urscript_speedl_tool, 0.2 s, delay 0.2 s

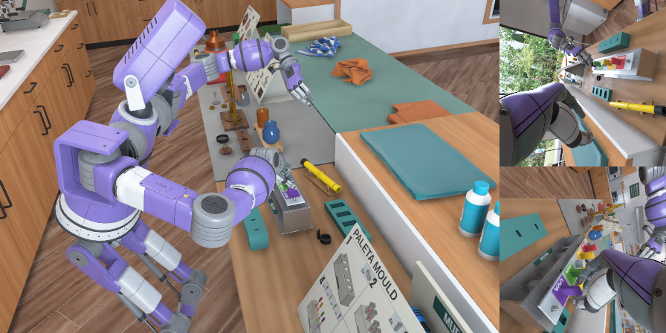R 66 764 1120, 58 80 15, -25 0 97, 21, tips 15 29 124, 24 65 125, 6 65 125, -10 40 66. L 165 634 1449, 63 77 -15, 23 0 97, 16, tips 15 -25 125, 15 -69 125, 6 -43 74, -10 -40 66. Base. Camera 926, -4 53 85, 100 8 0

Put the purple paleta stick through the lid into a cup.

speedl(in_tool([0.032, -0.130, -0.108, 0.00, -0.02, 0.00]), a=5) # right
rq_move(198) # right
set_thumb([0.000, 0.000, 0.000]) # right
set_index([0.000, 0.000, 0.000]) # right
set_middle([0.000, 0.000, 0.000]) # right
set_ring([0.000, 0.000, 0.000]) # right
speedl(in_tool([0.000, 0.000, 0.000, 0.00, 0.00, 0.00]), a=5) # left
rq_move(212) # left
set_thumb([0.000, 0.000, 0.000]) # left
set_index([0.000, 0.000, 0.000]) # left
set_middle([0.000, 0.000, 0.000]) # left
set_ring([0.000, 0.000, 0.000]) # left
set_base([0.000, 0.000, 0.00])
